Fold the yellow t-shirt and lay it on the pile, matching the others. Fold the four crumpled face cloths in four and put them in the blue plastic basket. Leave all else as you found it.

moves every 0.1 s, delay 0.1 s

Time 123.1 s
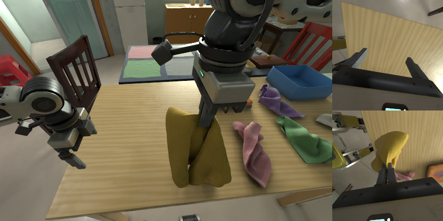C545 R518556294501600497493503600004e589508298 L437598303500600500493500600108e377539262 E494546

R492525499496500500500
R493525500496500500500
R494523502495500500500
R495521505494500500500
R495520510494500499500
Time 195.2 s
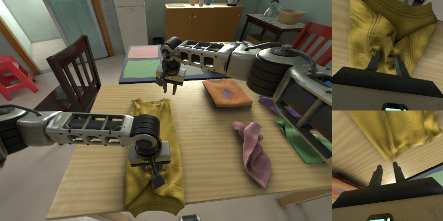C545 R504596373499598521404493527030e555535311 L488615292500600501400500493040e416556291 E494546

L502501482
L502501483e502501501
L501500486
L501500490
L500501494
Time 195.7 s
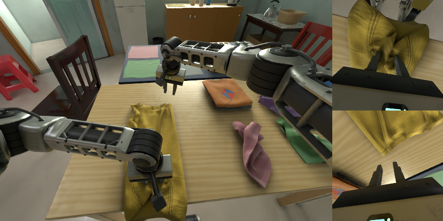C545 R504596373499598521404493527030e555535311 L488615283500600501400500493040e417557291 E494546

hold
hold
L500500500
hold
hold
R500500499499503501500 L499491501500502500500
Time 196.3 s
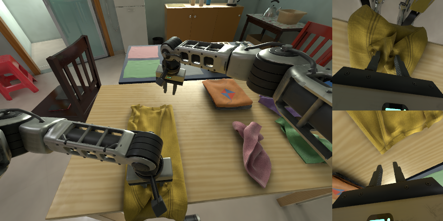C545 R504596373499598521404493527030e555535311 L488615281500600500400500493040e417558291 E494546

R500501498498506501500 L498481502500504500500
R501501497498508502500 L497477504500505500500
R500501496498509502503 L497478505500506500500
R500501496497512503500 L496484507500508500500
R499501495496513503500 L495490510500509500500
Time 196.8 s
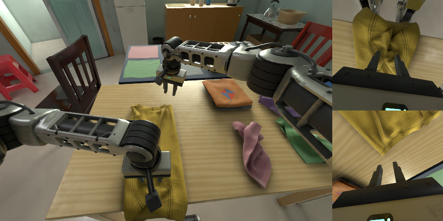C545 R505597372498598518408492537033e555535311 L487607283500600500400500500040e416553293 E494546

R500501494495515503500 L493494514500511500500
R500501494495516504503 L493495518500512499500
R500501494496516504500 L492496521501513499500
R500501494496516504500 L491497523501515499500
R500501494495517504500 L491497525501516499500
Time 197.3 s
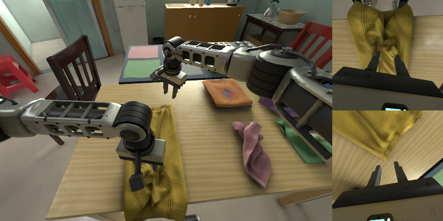C545 R504597369496599511423490563036e556536310 L484603291501600501402501521040e411548292 E494546

R500502494495517504504 L491497527501516499500
R500502495495516504500 L491497528502517499500
R500501495496516504500 L490497529502518499503
R500501495496515503500 L490497529501518499500e495490499
R500501494496514503500 L490498530501517499500
